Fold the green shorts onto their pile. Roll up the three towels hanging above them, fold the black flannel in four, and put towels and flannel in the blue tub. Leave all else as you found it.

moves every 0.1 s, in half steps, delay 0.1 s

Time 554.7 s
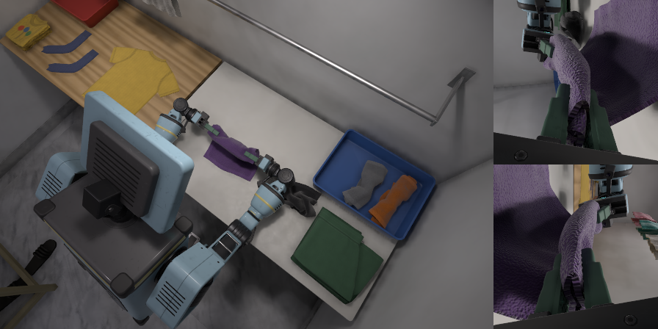C570 R486795363422519559465408482014e477788272 L453795387579519442507592539014e372788351

R502496493549488466505 L494498499550512463500
R501496494549488466500 L493496500550512463500
R502496496551490464500 L493496500550512463500
R504498495550490463500 L494498499551514464500
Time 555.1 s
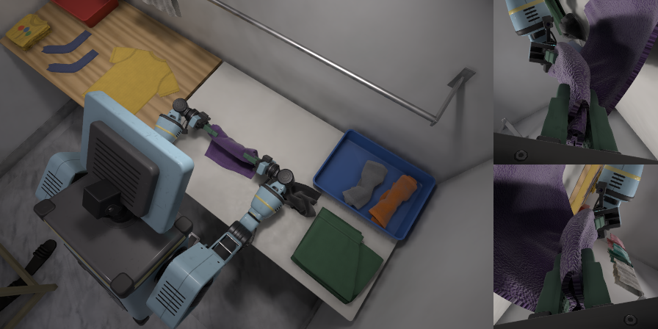C570 R485794362421517559447433448013e477788271 L453794386580517442534567566014e371788350

R502502493548488461500 L494502499550514467500
R500504493547486460500 L494504499552514469500
R500508493546486461500 L492508499553514470500
R502508493546486461500 L492508499553514470500
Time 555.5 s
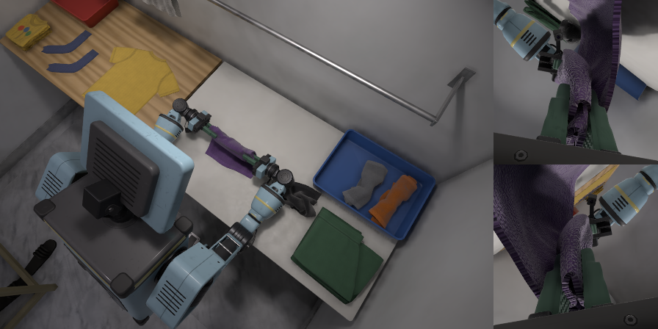C570 R484795361421518558439467428013e478788270 L452794385579518441552533579014e371788351

R502508493544486459500e502502496 L494508499552514469500
R502508493544488459500 L494508499553514470500
R501508494544488459500 L493508500553514470500
R501508494544486459500 L493506500553514470500e495502496
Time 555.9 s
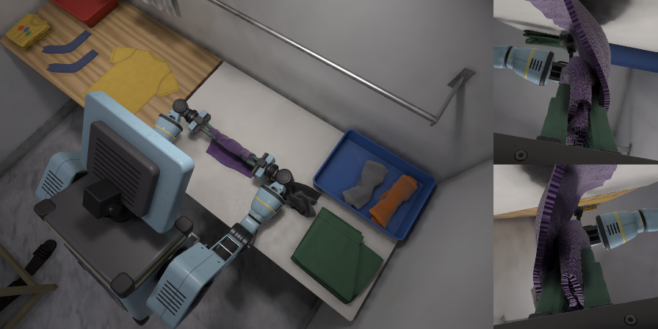C570 R484796361421522557444510418013e479789269 L452796384577522441562489577014e369789351

R502508496544486459500 L493508500553514470500
R504510495546488461500 L494510499553514470500
R505512496541486462500 L496514501551514474500
R506516498537486460500 L496516505549516478500
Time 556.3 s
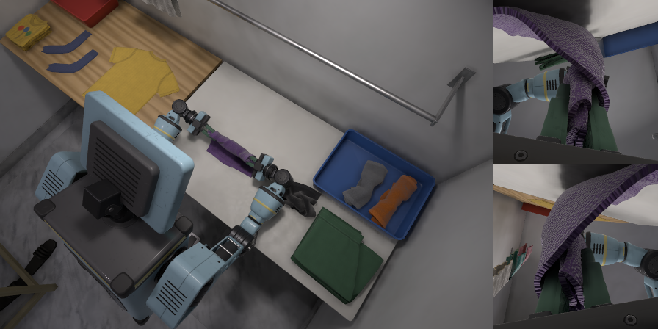C570 R483798360423527557464555425013e480790266 L451797383577527442561444556014e367790350

R507518500534486459500 L498518507550516480500
R507518500534486459500 L498518507550516480500
R507516500534484459500 L498518507550514480500
R507518500534484459500 L498518507550514480500
